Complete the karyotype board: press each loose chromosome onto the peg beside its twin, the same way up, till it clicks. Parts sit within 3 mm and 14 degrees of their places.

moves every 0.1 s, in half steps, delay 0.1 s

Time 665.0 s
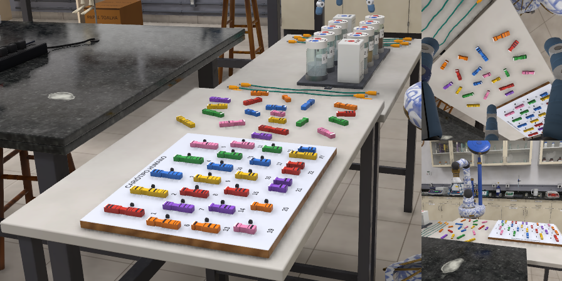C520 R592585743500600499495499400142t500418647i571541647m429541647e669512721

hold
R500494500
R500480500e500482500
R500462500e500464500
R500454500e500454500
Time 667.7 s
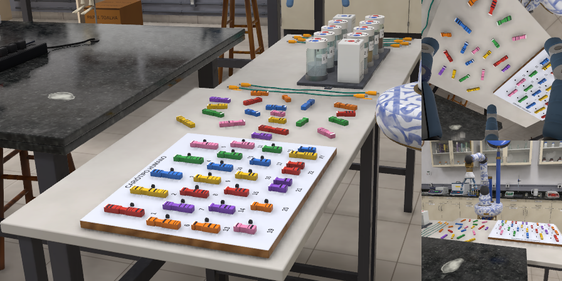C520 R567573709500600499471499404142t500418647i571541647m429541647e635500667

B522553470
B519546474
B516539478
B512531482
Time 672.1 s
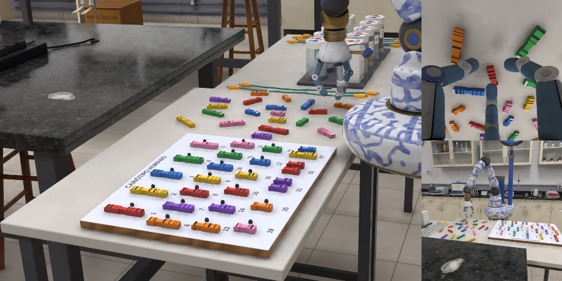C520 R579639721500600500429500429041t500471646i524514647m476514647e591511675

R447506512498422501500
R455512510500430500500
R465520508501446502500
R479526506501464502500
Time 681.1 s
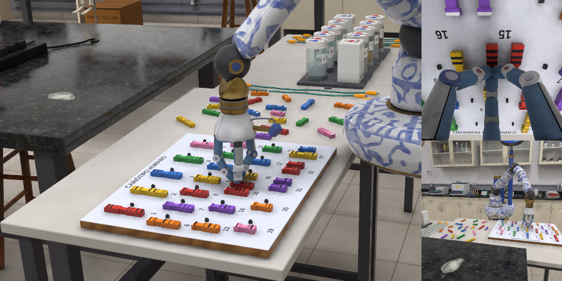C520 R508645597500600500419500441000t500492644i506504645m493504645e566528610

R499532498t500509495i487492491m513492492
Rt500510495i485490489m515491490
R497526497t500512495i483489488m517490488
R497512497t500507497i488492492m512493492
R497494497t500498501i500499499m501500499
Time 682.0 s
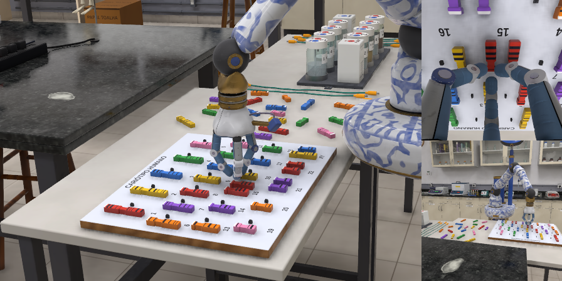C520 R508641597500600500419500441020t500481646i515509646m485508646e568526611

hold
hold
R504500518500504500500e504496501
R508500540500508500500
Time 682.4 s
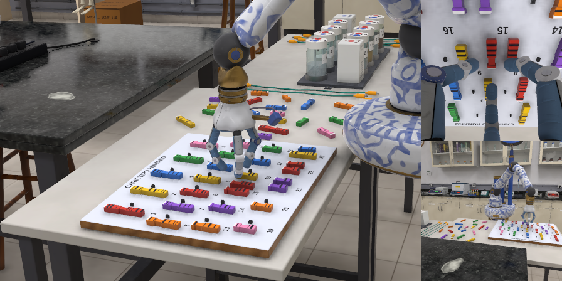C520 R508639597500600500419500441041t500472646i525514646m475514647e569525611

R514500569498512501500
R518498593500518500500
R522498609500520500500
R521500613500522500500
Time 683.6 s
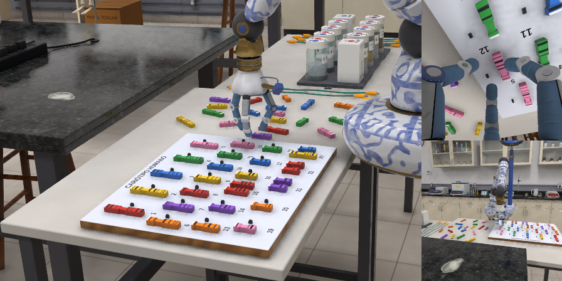C520 R521639658500600500402500479041t500472646i525514646m475514647e570516637

R521506601502520499500
R517510583502516499500
R511512560502512499500
R507514538
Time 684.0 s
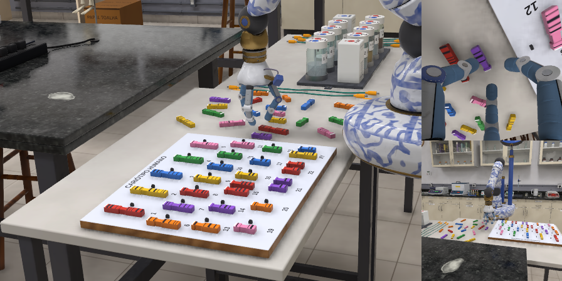C520 R525640681500600500400500494041t500472646i525514646m475514647e567518648

R504510518500504500500
hold
hold
hold
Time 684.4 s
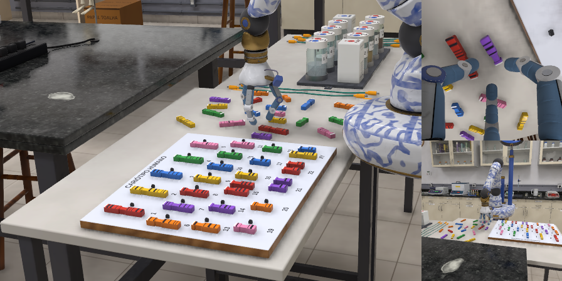C520 R526642685500600500400500497041t500472646i525514646m475514647e566519649

R500524500
R500546500
R499550498
R499540498t500502500i498499500m502499500
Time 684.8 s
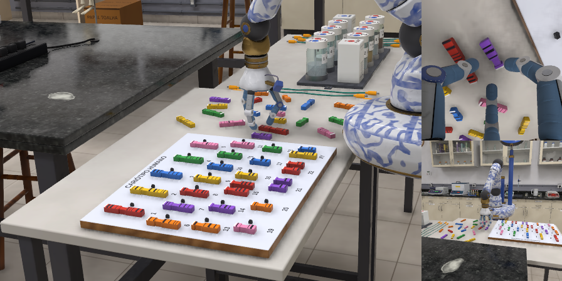C520 R526647685500600500400500497041t500472646i525514646m475514647e563521651

R502526499t500508500i493497500m507496500
R500516500t500511500i490495500m510494500
Rt500502499i498499499m503498499
Rt500503499i495497498m506497498
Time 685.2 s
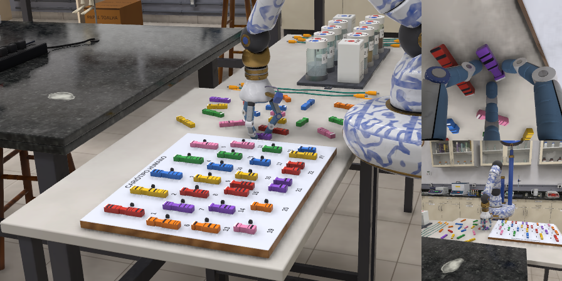C520 R526653684500600500400500497028t500479646i520511646m480511647e560524652

Rt500503499i495497498m505497498
hold
R500502500
hold
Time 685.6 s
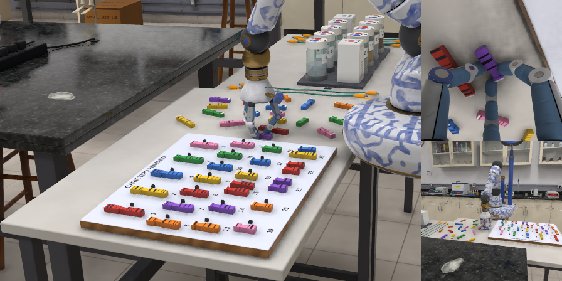C520 R526653684500600500400500497020t500482645i516509645m485508645e560525652

R500498500
R498472501
R499446498m503500499
R495438480
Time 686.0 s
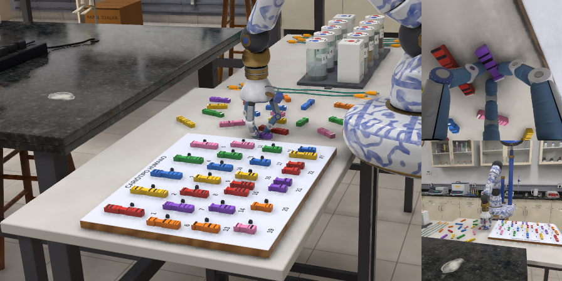C520 R526650684500600500400500497019t500482646i516509645m485508645e563522651

R490448459
R481464430
R476476404500498500500e516488439
R472488387
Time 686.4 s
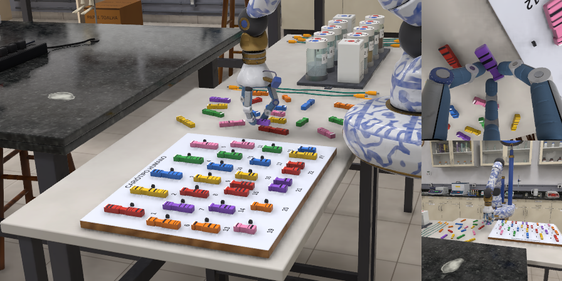C520 R523640674500600500400500497019t500482646i516509645m485508645e568517641

R472496379500496500500
R471500377
R471500377
R471500377500498500500
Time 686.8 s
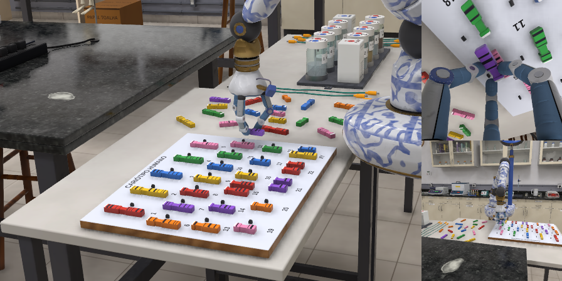C520 R517639649500600500400500495019t500482646i516509645m485508645e570518628

R469500377498496501500
R468500375498496501500
R471500377498496501500e499524439
R471500377
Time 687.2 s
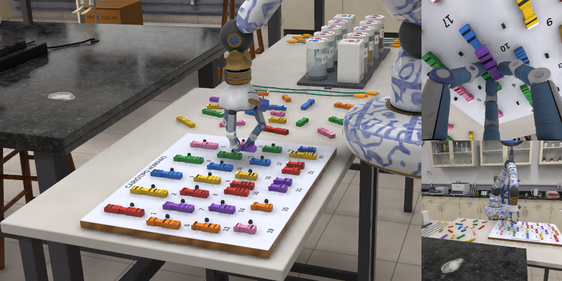C520 R511639623500600501400500492019t500482646i516509645m485508645e570522616

R471500377498498501500
R471502377498496501500i496499499
R472504380
R477508394
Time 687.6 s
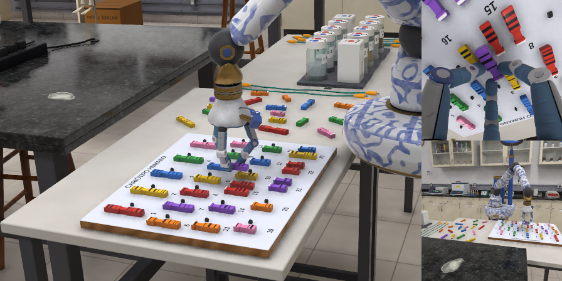C520 R505639597501600500401501490019t500482646i516509645m485508645e568530604

R479512412499498503500
R485516440
R490518461498498501500
R496512482m503500500
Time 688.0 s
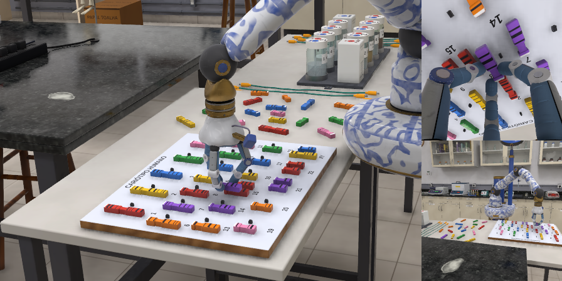C520 R501641581500600501401500489019t500482646i516509646m485508645e567536599

hold
Rm503500499
hold
hold
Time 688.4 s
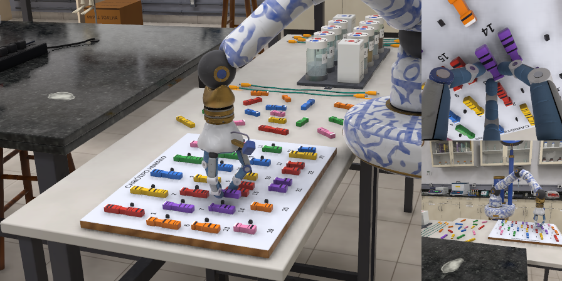C520 R501643579500600500401500489019t500482645i516509646m485508646e566537598

hold
R501506502
R501512502
R501512502
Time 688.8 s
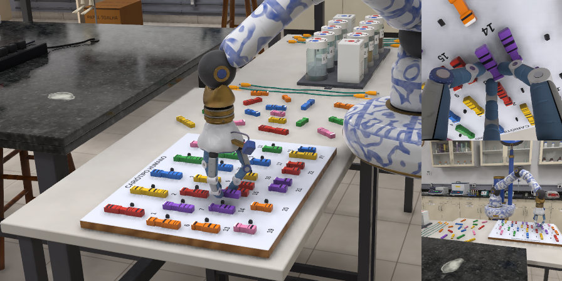C520 R501644579500600500401500489019t500482645i516509646m485508645e566538598

R500510500
R500508500
R500508500
R502508499i496498498
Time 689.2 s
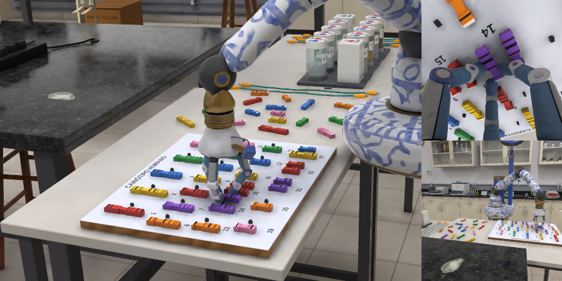C520 R500646579500600500401500489019t500482645i516509646m485508645e565539598

R503508501m503501499
hold
Rm503500499
Ri497499499m502498499
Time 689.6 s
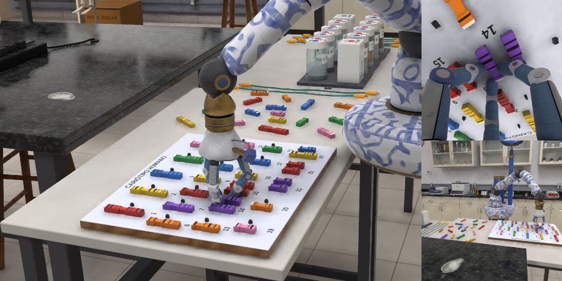C520 R501647579500600500401500489019t500482645i516509645m485509645e565539598

hold
Rm502499499
R500498500t500499500i499499500m500501500
Rt500496501i503501501m497503501
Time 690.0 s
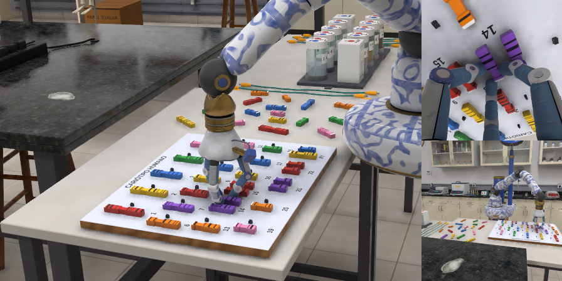C520 R501647579500600500401500489019t500482645i516509645m485508645e565539598

R500496500t500494501i505503501m495504501
R500494500m495503501
R500486500
R501478502500498500500
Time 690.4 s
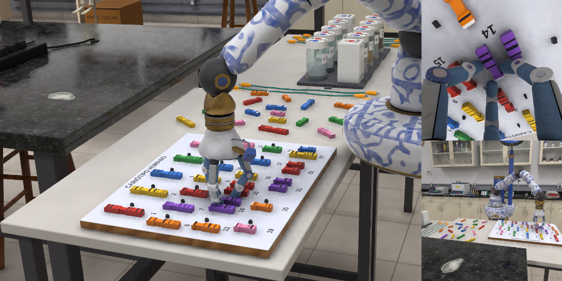C520 R501646579500600500401500489031t500476646i520512647m480511647e565538598

R501478502500486500500e509490501
R500482500500474500500t500503500i497498500m503499500
R499492496500466500500t500508500i492496500m508496500
R498498494500464500500t500512500i489494500m511494500
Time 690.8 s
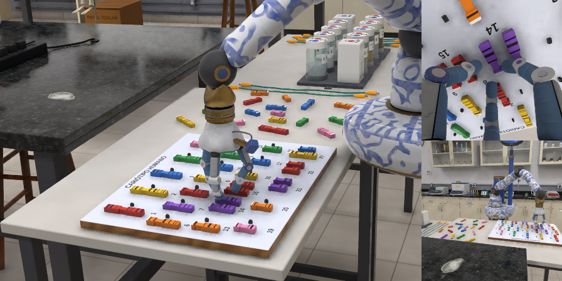C520 R501642579500600500403500476029t500478647i519511647m481511647e566537599

R497502492500464500500t500504499i495497498m505497498
R498504494502466499500t500515492i481488488m519489488
R501506497502466499500t500504500i497498500m503498500
R500508500500466500500t500509496i489494494m511494494
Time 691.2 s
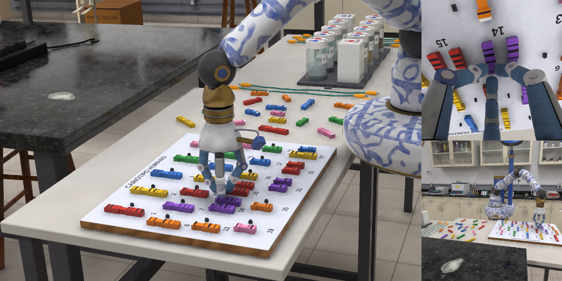C520 R500643578500600500411500455004t500489644i508505644m492505643e565537600

R500512500498478501500t500512493i484492489m516491489
R500516500t500499501i501501501m499501501
R500518500i501501502m499501502
R500522500t500503499i494497497m505497497
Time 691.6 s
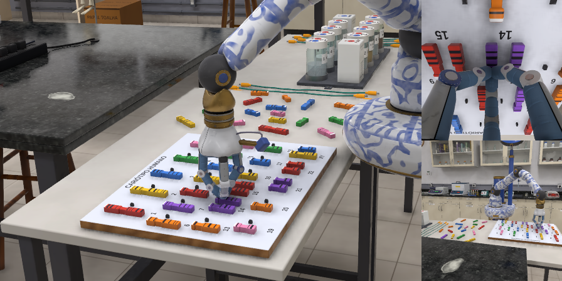C520 R500645578500600500419499441000t500493644i507504644m494504644e564538601

R500528500t500512493i482489487m518489487
R500530500t500519487i474484477m526484477
R499530498t500519488i474484477m527484477
R499526498t500519488i474484476m527484476
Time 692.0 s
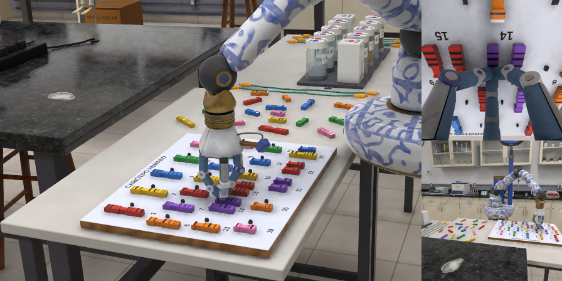C520 R501646578500600499419499441000t500494642i505504643m495504643e563538601

R499512498t500513493i480487484m520488484
R497494499t500499501i496497497m504497497
R499472498t500485504i513506503m488507503
R500454500t500479504i519510503m482511503
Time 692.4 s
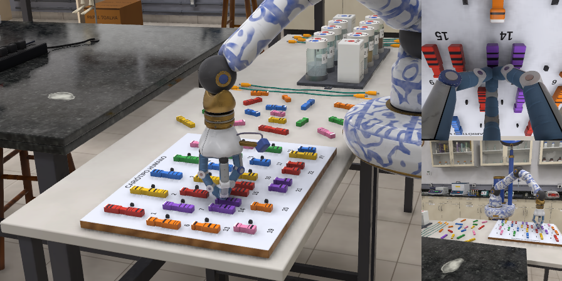C520 R500645578500600500419500441000t500493643i505504643m494503643e564538601

R503464501t500482503i517510503m483510503
R500486500
hold
hold
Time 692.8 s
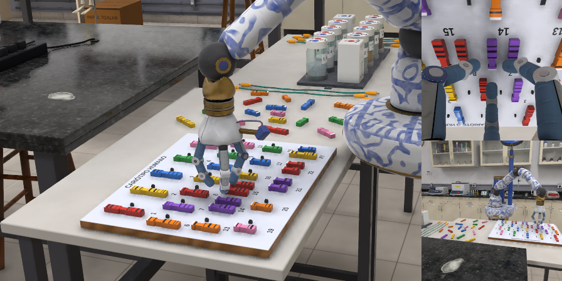C520 R500639578500600500419499441038t500473647i523513646m477513647e565534602

R505498520500502500500
R511500543500506500500
R521498575500510500500e513468525
R529498600502514499500
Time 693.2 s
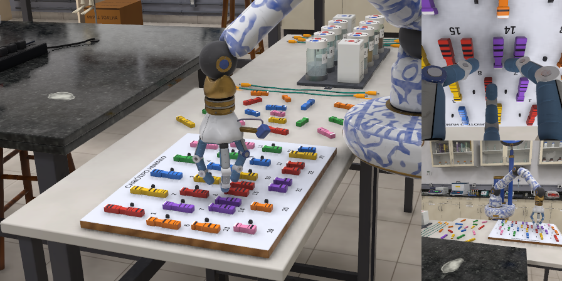C520 R501639582500600500418499443040t500472647i524514647m475514647e566532604

R533498618502516499500
R535500628500516500500
R536500631499516498500
R538498629501516497500
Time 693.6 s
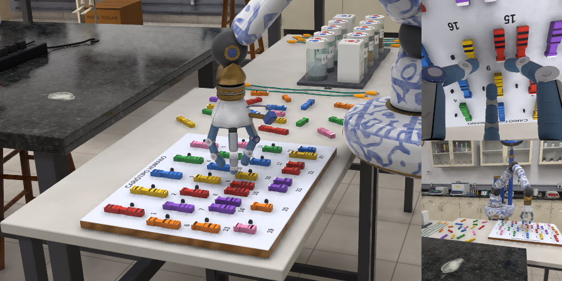C520 R509639609499600499412499453040t500472647i524514647m475514647e570522617

R538498629502518499500e511474549
R538500629502518499500e509478548
R538500629502516499500e506482551
R536500630501516497500e502486554
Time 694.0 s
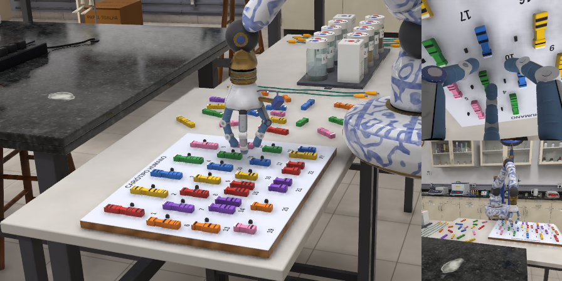C520 R516639632499600499407499463041t500472647i524514647m475514647e571517625

R538498629501518497500e501490555
R538500629502518499500e501492555
R538500629502516499500e499496556
R538500629502516499500e497500556
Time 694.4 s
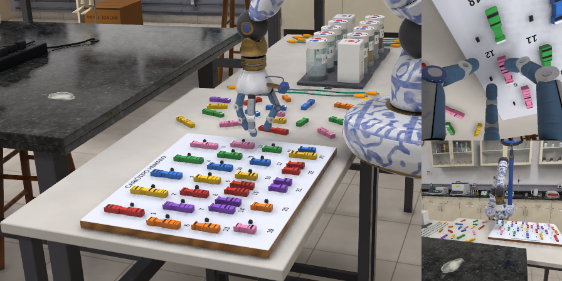C520 R525639662500600500403500476041t500472647i524514647m475514647e572515641

R538500629502516499500e495504557
R537500627502518499500e493508558
R538500629500518500500e489512559
R537502627500516500500e488516562
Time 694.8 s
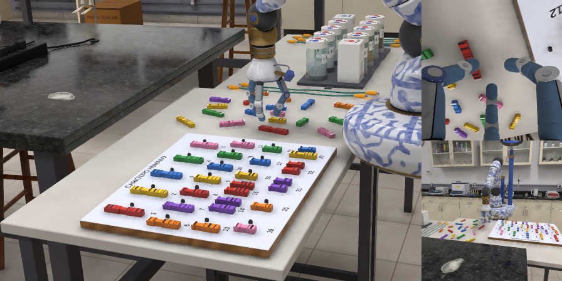C520 R531639686500600500401500487041t500472647i524514647m475514647e571516650

R533510611502514499500
R526518591502512499500
R518524564502510499500
R512526540
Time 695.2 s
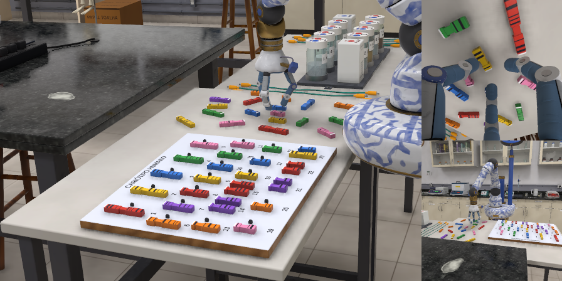C520 R538641709500600499400500497041t500472647i524514647m475514647e568520663

R507518519
hold
hold
hold
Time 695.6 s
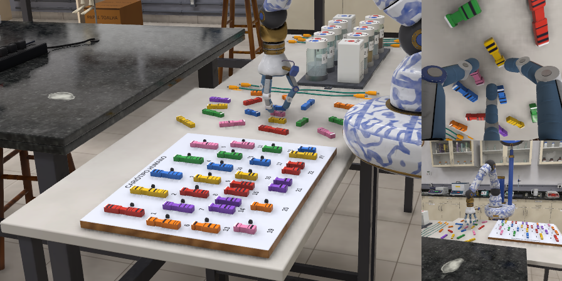C520 R540645715500600500400500499041t500472647i524514647m475514647e567522667

R503512490
R505524483
R504524486
R501518496
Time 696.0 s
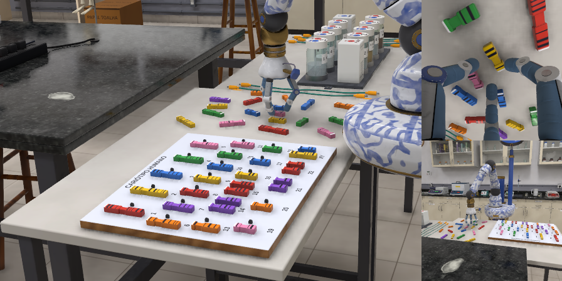C520 R540648713500600500400500499041t500472647i524514647m475514647e565523667

R500518500
R500522500t500503500i498499500m503499500
R500518500t500509500i493496500m508496500
R500512500t500505500i497498500m503498500
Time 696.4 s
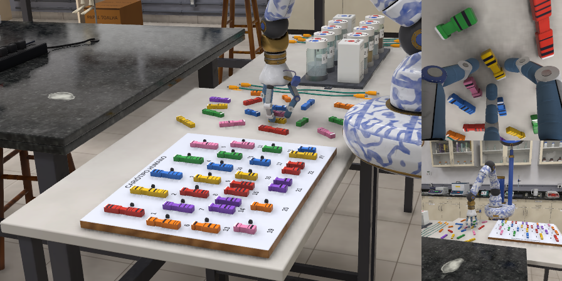C520 R540651712500600500400500499039t500473647i524514647m476514647e564525669

R500506500t500504498i494497498m506496498
Rt500503500i498499500m502498500
Rt500504500i497498500m504498500
hold
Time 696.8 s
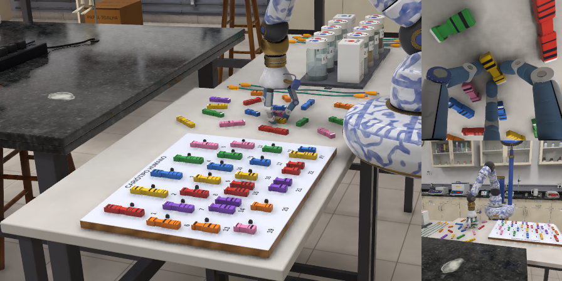C520 R540653712500600500400500499025t500480646i518511646m482510646e564526669

Rt500503500i497498500m503498500
Rt500501500i499500500m501499500
R500498500t500503499i496498499m505497498
R500482500i496498498
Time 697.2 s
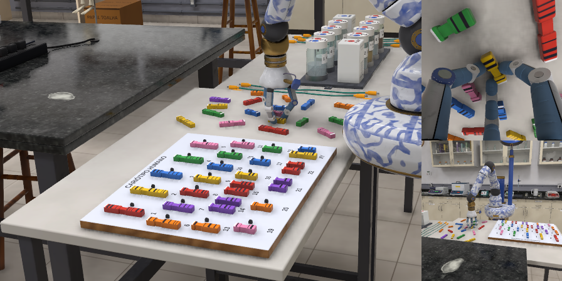C520 R540653712500600500400500499020t500483646i517510646m485508646e564526669

R499462498t500504498i496497498
R495446480t500503499i496497498
R492442458
R483452428500498500500m503500499
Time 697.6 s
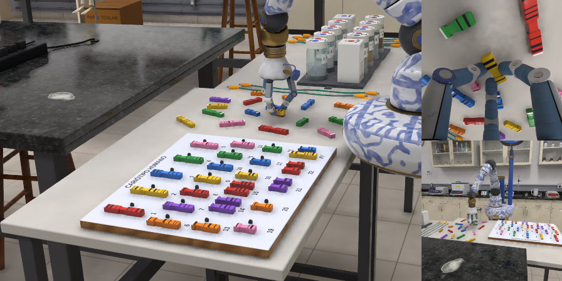C520 R540645710500600500400500499017t500484646i516509646m486507646e567522666

R476468402500496500500
R471484383500496500500e513480430
R468494375500496500500e509486429
R469500373497496499500e508492433
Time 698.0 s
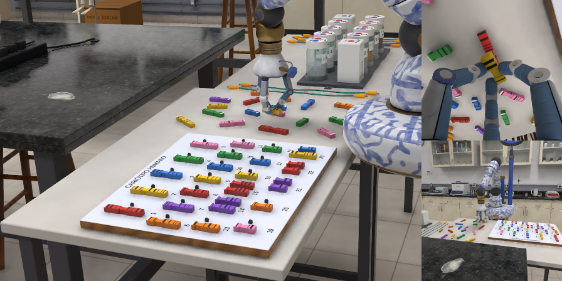C520 R535639689500600501400500497017t500484646i516509646m486507646e572515652

R469500373497494499500
R469500373498494501500
R469500371
R469500373498496501500
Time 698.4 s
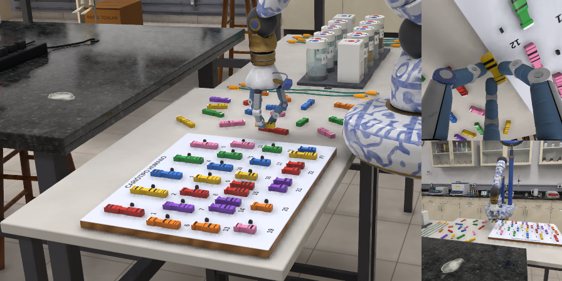C520 R528639659500600501400500493017t500484646i516509646m486507646e574514636

R469500373498494501500
R469500373
R472502374498496501500i495497498m503500499
R474506390498496501500e497518444
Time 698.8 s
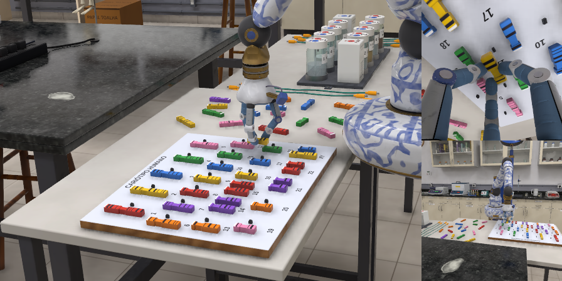C520 R522639635500600500400500491017t500484646i516509646m486507646e574515626

R478512410498496501500
R485516435
R490518459498498501500
R495512480
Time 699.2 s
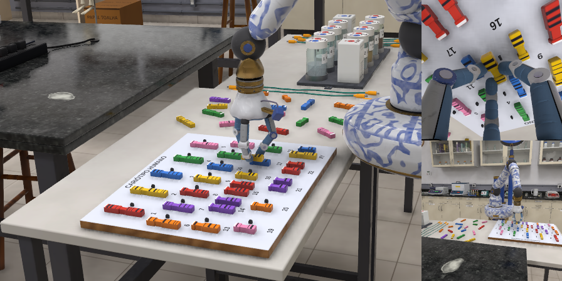C520 R518642618500600500401500488017t500484646i516509646m486508646e573520615

R498504494
hold
hold
hold
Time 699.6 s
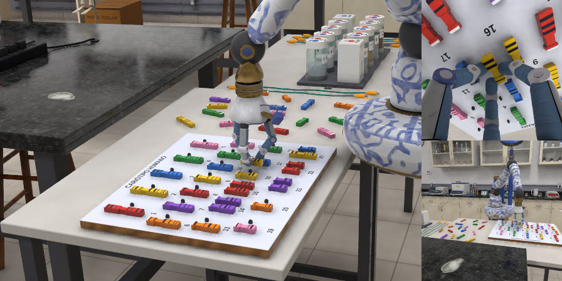C520 R518643617500600500401500488017t500484646i516509646m486508646e572521615

hold
R501508502
R499514503500502500500
R498516501
R500512500
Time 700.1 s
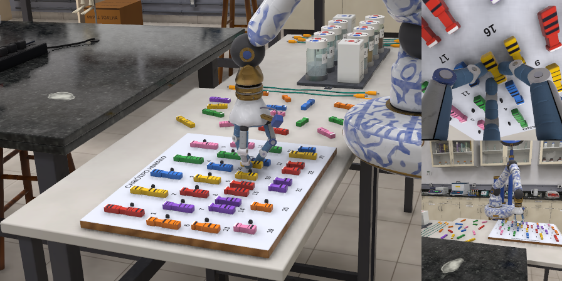C520 R518645617500600500401500489017t500484646i516509646m486508646e571521615

R500508500
R500508500
R500508500
R500506500
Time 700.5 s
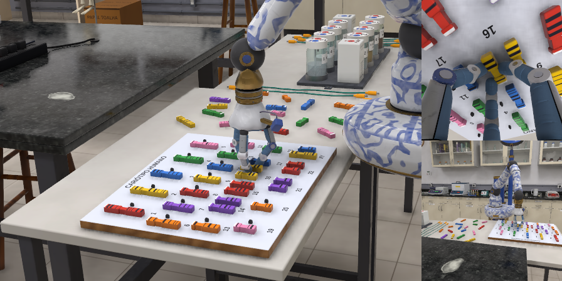C520 R517647617500600500401500489017t500484646i516509646m486507646e570523615

R500504500
hold
hold
Rm502501500
